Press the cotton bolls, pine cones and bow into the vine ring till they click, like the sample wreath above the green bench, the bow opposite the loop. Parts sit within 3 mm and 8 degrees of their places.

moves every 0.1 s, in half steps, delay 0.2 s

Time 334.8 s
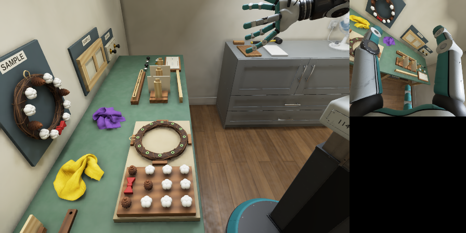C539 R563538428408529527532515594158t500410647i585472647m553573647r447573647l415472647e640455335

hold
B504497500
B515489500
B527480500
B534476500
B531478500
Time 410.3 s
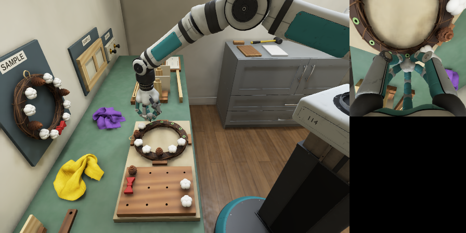C539 R470636424500600500415500552030t500477646i521493646m514518645r486519646l479493646e546518384

R503540499
R501540498
R503528499
R503522499i477508486l523508486
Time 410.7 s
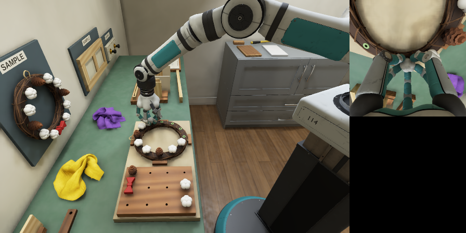C539 R470643424500600500415500552030t500477646i521493646m514518645r486518646l479493646e545523385

R503504499
R503486499
R501482498
R501482498
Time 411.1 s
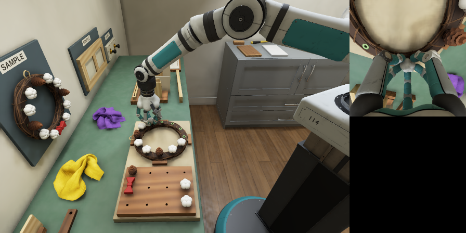C539 R470643424500600500415500552030t500477646i521493646m514518645r486519646l479493646e545523385

R503486499
hold
hold
hold
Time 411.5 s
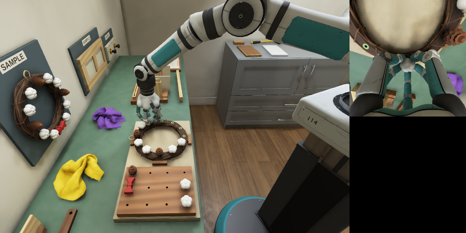C539 R470641424500600500415500552030t500477646i522493646m514518645r486518646l479493646e545521385

R502502501
R502508501t500514493i481506490m489486491r511485490l518506490
R503508499t500505498i493502497m496495497r504495497l506502497
Rt500499500i501500500m501500500r500500501l499500500
Rr500501500
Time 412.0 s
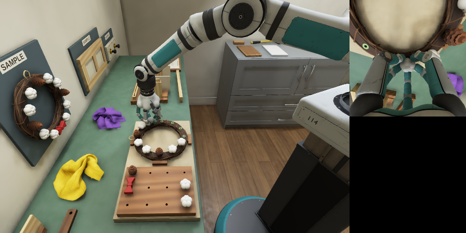C539 R470642424500600500415500552030t500477646i522493646m514518645r486518646l479493646e545522385

Rt500499500m500501500
Ri500500499r500500499l500500499
Rt500497499i502499499m501502499r499502499l498499499
Rt500496499i504499499m502503499r498503499l496499499
Ri504499500m503503500r497504500l496499500
Rm502502501r498502501
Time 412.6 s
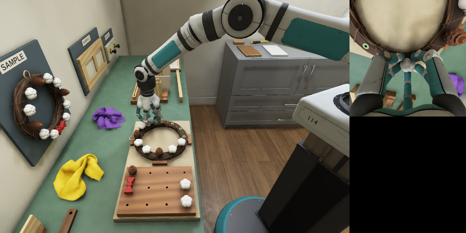C539 R470643424500600500415500552035t500474647i524492646m515520646r485521646l476492646e545523385

R503494499t500499501m500501501
R503478499i501500501m500501501l499500501
R502456497
R501430488
